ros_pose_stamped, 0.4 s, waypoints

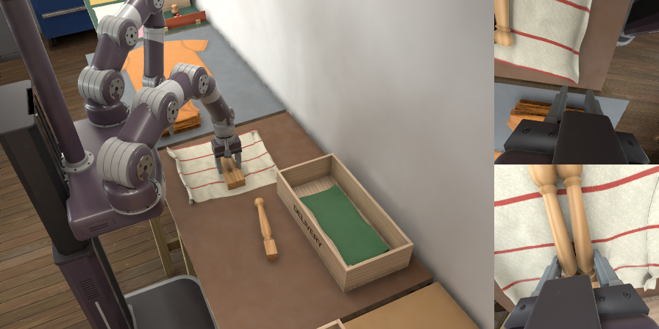R 398 138 820, 0 0 -100, 100 -7 0, 61. L 226 337 891, -1 0 -100, -100 1 1, 35. Base. Camera 64 -1060 1923, 24 71 -66, 93 -37 -6
right_pose: {position: {x: 0.3985, y: 0.1385, z: 0.8203}, orientation: {x: 0.730, y: 0.683, z: 0.000, w: 0.002}}
right_gripper: {position: 0.0605}
left_pose: {position: {x: 0.2264, y: 0.3365, z: 0.8910}, orientation: {x: 0.705, y: -0.709, z: -0.002, w: 0.003}}
left_gripper: {position: 0.0349}
base: {forward: 0.0000, left: 0.0000, turn_left: 0.000}

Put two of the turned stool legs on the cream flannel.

right_pose: {position: {x: 0.3982, y: 0.1381, z: 0.8192}, orientation: {x: 0.730, y: 0.683, z: 0.002, w: -0.001}}
right_gripper: {position: 0.0755}
left_pose: {position: {x: 0.2265, y: 0.3365, z: 0.8910}, orientation: {x: 0.705, y: -0.709, z: -0.002, w: 0.003}}
base: {forward: 0.0002, left: 0.0000, turn_left: 0.000}
